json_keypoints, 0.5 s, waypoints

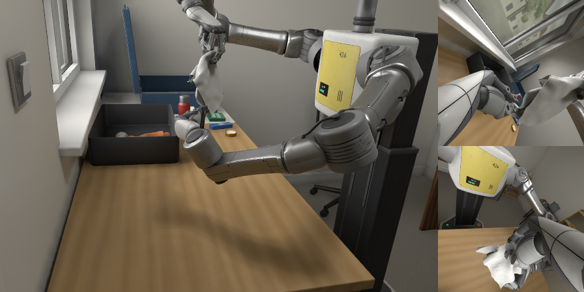R 552 -15 406, 4 -4 -100, -72 69 -5, 1, tips 18 46 132, 24 64 136, 8 62 134, -11 47 60. L 587 33 245, -61 -79 8, -78 61 14, 0, tips 18 -46 134, 27 -56 136, 7 -50 133, -11 -47 60. Base. Camera 791 1065 551, -24 -90 -36, -97 23 5
{"right": {"points": [547.8, -10.4, 525.4, 560.0, -21.9, 406.1, 544.9, -7.6, 405.0], "thumb": [18.0, 45.8, 132.0], "index": [24.3, 64.1, 135.7], "middle": [7.6, 61.6, 134.3], "ring": [-10.9, 46.6, 60.0]}, "left": {"points": [659.2, 127.9, 234.5, 578.7, 39.1, 246.0, 594.3, 26.9, 243.2], "thumb": [17.8, -46.1, 134.2], "index": [26.7, -55.7, 136.2], "middle": [6.5, -50.0, 133.0], "ring": [-10.8, -46.9, 60.3]}, "base": [0.0, 0.0, 0.000]}

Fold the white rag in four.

{"right": {"points": [547.2, -10.3, 577.1, 559.2, -21.5, 457.8, 544.7, -7.8, 456.8], "thumb": [19.9, 66.6, 122.0], "index": [23.0, 49.7, 130.2], "middle": [6.2, 49.9, 128.5], "ring": [-10.9, 46.6, 59.9]}, "left": {"points": [658.4, 128.2, 286.3, 577.9, 39.3, 297.6, 593.5, 27.1, 294.8], "thumb": [20.7, -74.5, 121.3], "index": [20.6, -38.6, 128.9], "middle": [5.4, -40.3, 127.2], "ring": [-10.8, -47.0, 60.3]}}
